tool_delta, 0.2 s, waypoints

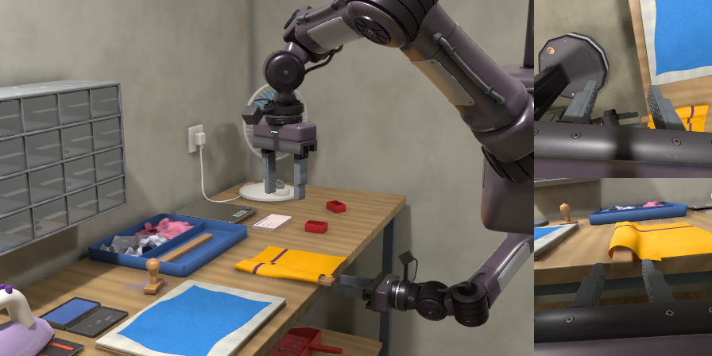R 167 577 1315, -90 0 44, 44 1 90, 44. L 29 283 1059, 1 100 0, -73 1 68, 59. Base. Camera 1405, 0 24 97, 100 1 0

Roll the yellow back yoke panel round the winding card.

R501501509 L500500500 B500500500
